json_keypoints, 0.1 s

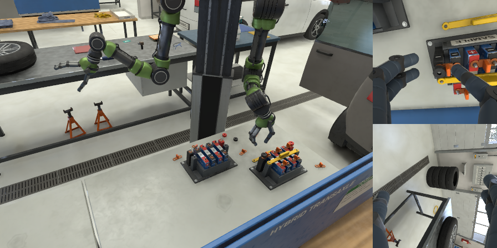R 337 -672 389, 44 -76 -47, 24 -41 88, 126, tips 0 -75 146, 12 74 147, -12 74 147. L 333 291 173, 11 0 -99, -43 90 -4, 45, tips 0 32 146, 12 -30 147, -12 -29 146. Base. Camera 1259 95 911, -79 -15 -60, -20 98 3
{"right": {"points": [284.0, -580.6, 445.2, 319.3, -642.6, 324.2, 354.3, -702.0, 452.9], "thumb": [0.0, -74.9, 145.6], "index": [11.5, 73.7, 146.7], "middle": [-11.5, 73.7, 146.7]}, "left": {"points": [319.8, 290.7, 292.0, 319.5, 320.5, 171.3, 347.0, 262.0, 174.1], "thumb": [0.0, 32.1, 145.7], "index": [11.5, -30.4, 146.7], "middle": [-11.5, -29.2, 146.5]}, "base": [0.0, 0.0, 0.000]}

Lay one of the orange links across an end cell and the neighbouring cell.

{"right": {"points": [284.1, -580.7, 445.2, 319.3, -642.6, 324.2, 354.4, -702.1, 452.9], "index": [11.5, 73.6, 146.8], "middle": [-11.5, 73.6, 146.8]}, "left": {"points": [311.1, 350.1, 294.5, 321.8, 376.3, 175.7, 356.0, 345.7, 181.0], "thumb": [0.0, 22.6, 145.7], "index": [11.5, -21.9, 146.6], "middle": [-11.5, -21.7, 146.5]}}
